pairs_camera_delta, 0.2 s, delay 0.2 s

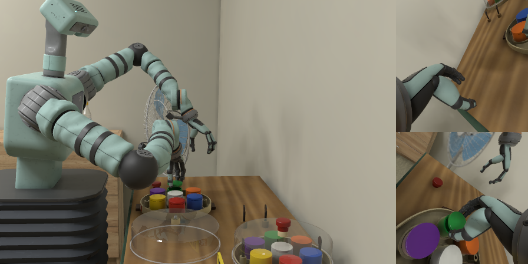R -73 158 1406, -2 98 18, 37 -16 91, 41, tips 13 11 104, 17 65 105, 3 65 105. L 12 65 1605, -1 98 18, -91 -8 40, 49, tips 12 -8 104, 18 -70 105, 4 -70 105. Base. Camera 1330, 2 -98 -18

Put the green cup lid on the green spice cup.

R: position x=-1 y=+13 z=+1 grip=-14 thumb thumb_x=+1 thumb_y=+14 thumb_z=-2 index index_x=+0 index_y=-9 index_z=-1 middle middle_x=+0 middle_y=-5 middle_z=-1 | L: position x=+0 y=+0 z=+0 grip=-18 thumb thumb_x=+0 thumb_y=-11 thumb_z=+0 index index_x=+0 index_y=+11 index_z=+0 middle middle_x=+0 middle_y=+10 middle_z=+0 | base forward=+0 left=+0 turn_left=+0.0
